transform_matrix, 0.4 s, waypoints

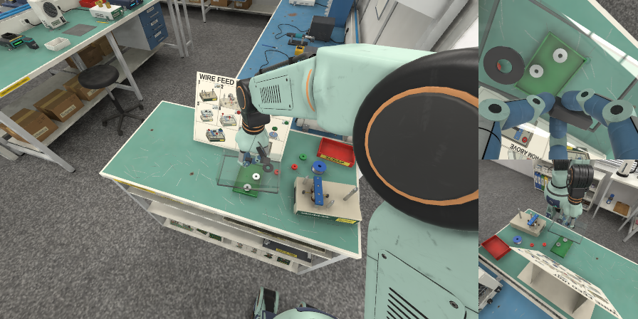R 398 311 1006, -1 1 -100, -13 99 1, 10, tips 0 -12 145, 11 6 146, -12 7 145. Base. Camera 41 232 1525, 55 18 -82, 31 -95 0
matrix: -0.991 -0.130 -0.014 0.398 -0.130 0.991 0.011 0.311 0.012 0.012 -1.000 1.006; gripper: 0.010; thumb: 0.000 -0.012 0.145; index: 0.011 0.006 0.146; middle: -0.012 0.007 0.145
base: 0.000 0.000 0.000

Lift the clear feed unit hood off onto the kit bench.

matrix: -0.991 -0.129 -0.019 0.386 -0.129 0.991 0.019 0.409 0.016 0.021 -1.000 0.977; gripper: 0.015; thumb: 0.000 0.008 0.133; index: -0.020 -0.008 0.123; middle: 0.018 -0.006 0.123
